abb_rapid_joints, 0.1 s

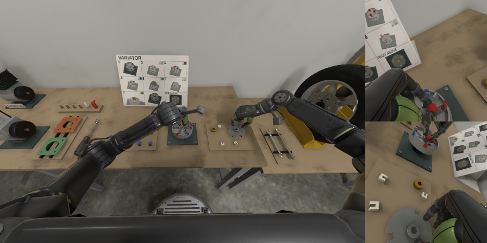R joints 56 62 -65 86 107 -62 -60, 481 -303 833, 0 1 -100, 32 95 1, 19, tips 15 23 124, 15 71 125, 6 43 74, -10 40 66, -21 39 60. L joints 47 16 -59 111 22 -91 71, 465 -28 874, -1 -25 -97, -100 0 1, 3, tips 15 -33 124, 16 -56 125, 7 -45 63, -10 -42 56, -22 -41 51. Torso joints 390. Base. Head -1 51. Camera 98 -3 1352, 62 -1 -78, -2 -100 0
T_ROB_R: MoveAbsJ [56.5,62.4,-64.7,85.9,107.3,-62.0,-60.1], vmax, fine, tool0;
T_ROB_R: g_MoveTo 19.3;
T_ROB_R: Set_thumb [15.0,22.9,123.9];
T_ROB_R: Set_index [15.3,71.2,125.0];
T_ROB_R: Set_middle [6.3,43.3,74.2];
T_ROB_R: Set_ring [-9.7,40.3,66.0];
T_ROB_R: Set_little [-21.0,38.9,59.8];
T_ROB_L: MoveAbsJ [46.7,16.4,-58.7,111.2,22.2,-90.9,71.5], vmax, fine, tool0;
T_ROB_L: g_MoveTo 2.9;
T_ROB_L: Set_thumb [15.0,-32.8,124.1];
T_ROB_L: Set_index [15.9,-56.5,125.5];
T_ROB_L: Set_middle [6.8,-44.9,62.6];
T_ROB_L: Set_ring [-10.3,-42.0,56.1];
T_ROB_L: Set_little [-21.6,-41.0,51.1];
Set_torso [389.8];
Set_base [0.0,0.0,0.0];
Set_head [-0.9,51.4];

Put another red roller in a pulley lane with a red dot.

T_ROB_R: g_MoveTo 19.2;
T_ROB_R: Set_thumb [15.2,23.2,123.9];
T_ROB_R: Set_index [15.3,70.5,125.1];
T_ROB_R: Set_middle [6.3,43.4,74.4];
T_ROB_R: Set_ring [-9.8,39.7,65.4];
T_ROB_R: Set_little [-20.8,38.8,59.8];
T_ROB_L: MoveAbsJ [46.7,16.1,-58.8,110.8,21.8,-91.1,71.8], vmax, fine, tool0;
T_ROB_L: g_MoveTo 0.0;
T_ROB_L: Set_thumb [17.0,-44.8,121.1];
T_ROB_L: Set_index [17.9,-44.4,121.5];
T_ROB_L: Set_middle [6.8,-44.9,62.4];
T_ROB_L: Set_ring [-10.5,-42.2,55.9];
T_ROB_L: Set_little [-21.6,-42.0,51.1];
Set_base [-0.1,-0.2,0.0];
